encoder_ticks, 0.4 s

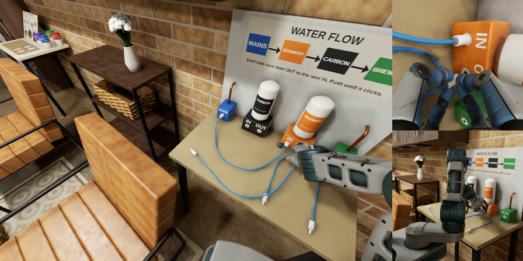R joints 50 -87 16 129 33 -3 82, 617 -17 58, 74 -13 -66, 34 -77 53, 12, tips 0 -22 156, 9 0 157, 0 9 157, -20 0 156. Torso joints 503. Base. Camera 11 200 656, 62 32 -72, 46 -89 0
2620,1054,2232,3519,2426,2018,2978,12,0,-22,156,9,0,157,0,9,157,-20,0,156,503,0,0,2048

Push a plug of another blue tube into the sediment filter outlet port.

2611,1081,2245,3488,2416,2036,2965,0,0,-12,151,-10,0,145,0,-10,145,-4,-3,147,503,0,0,2048
